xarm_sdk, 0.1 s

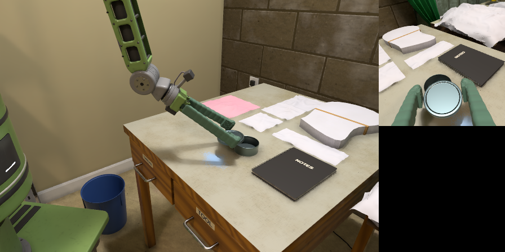R 711 361 77, 81 13 -58, 16 -99 -1, 87. Camera 703 -373 482, -15 87 -46, 99 16 -2
arm.set_servo_cartesian([710.6, 361.3, 77.5, -179.5, -54.7, 8.6])
arm.set_gripper_position(528)

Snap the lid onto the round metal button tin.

arm.set_servo_cartesian([729.7, 370.5, 71.9, -179.5, -57.9, 8.6])
arm.set_gripper_position(461)
